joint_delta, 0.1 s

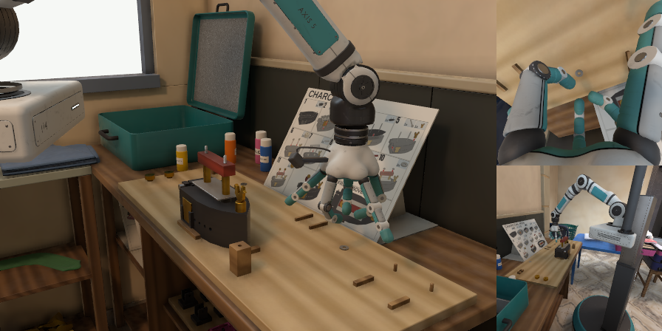R joints -4 54 85 0 41 -31, 662 38 79, 0 0 -100, 82 57 0, 30, tips 0 -23 133, 112 -37 130, 13 19 133, -13 18 133, -113 -37 129. Torso joints 768. Base. Camera 398 -746 428, 10 95 -29, 99 -10 -1

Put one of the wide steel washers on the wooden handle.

R500507497500496500501t500500500i501500499m500500500r500500500l500500500 B500500500
